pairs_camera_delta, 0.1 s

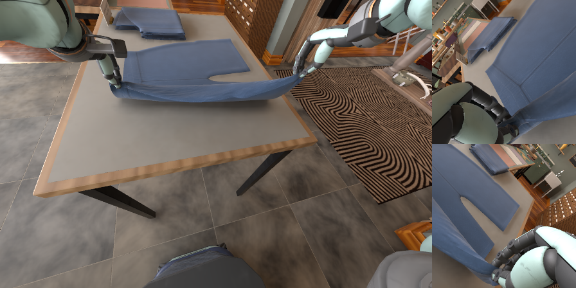R 206 -170 349, -13 52 84, -25 -84 48, 0, tips 13 37 102, 20 47 105, 3 48 105. L -243 -147 352, -12 53 84, 25 83 -49, 0, tips 15 -36 102, 16 -50 105, 4 -47 104. Base. Head -16 33. Camera 327, 12 -53 -84

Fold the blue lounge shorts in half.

R: position x=-2 y=-20 z=-4 rotation rx=-0.4 ry=+0.3 rz=+0.4 thumb thumb_x=+4 thumb_y=+22 thumb_z=-12 index index_x=-4 index_y=-18 index_z=-9 middle middle_x=+0 middle_y=-9 middle_z=-5 | L: position x=-2 y=-11 z=-1 rotation rx=-0.1 ry=+0.0 rz=+0.0 thumb thumb_x=+1 thumb_y=-22 thumb_z=-11 index index_x=+0 index_y=+21 index_z=-10 middle middle_x=+0 middle_y=+8 middle_z=-4 | base forward=+0 left=+0 turn_left=+0.0
